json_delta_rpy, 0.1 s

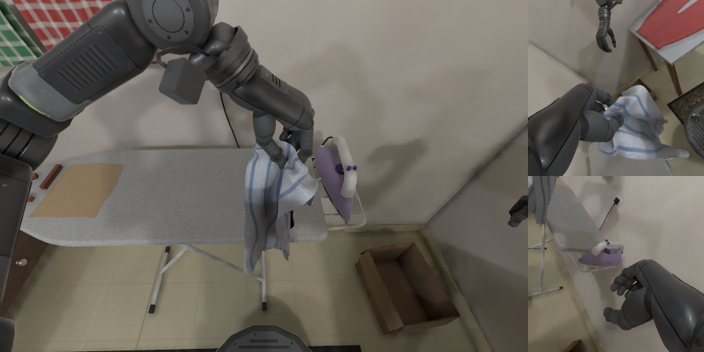R 281 -499 1081, 21 17 -96, 74 62 27, 29, tips 15 25 125, 21 69 125, 4 69 125, -12 69 122, -28 71 109. L 320 -28 1225, 0 0 -100, -1 100 0, 0, tips 20 -52 120, 22 -65 125, 5 -41 121, -12 -51 122, -28 -53 109. Base. Head 0 49. Camera 68 -3 1478, 66 0 -75, 0 -100 0

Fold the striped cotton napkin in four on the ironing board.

{"right": {"grip": 0.31}, "left": {"position": {"x": -1.3, "y": -2.3, "z": -10.4}}}
